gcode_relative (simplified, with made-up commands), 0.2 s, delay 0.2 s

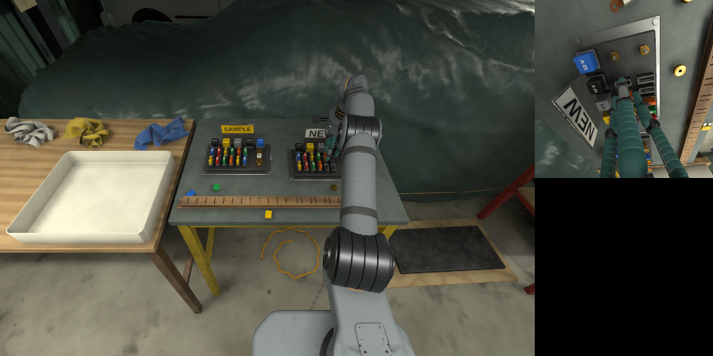R 752 -80 65, 11 4 -99, -86 -50 -11, 34. Base. Head 0 49. Camera 12 169 755, 66 0 -75, 0 -100 0

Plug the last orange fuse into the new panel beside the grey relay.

G91 G1 X1.7 Y-1.0 Z15.2 A0.5 B-0.9 C-0.2 S25.5
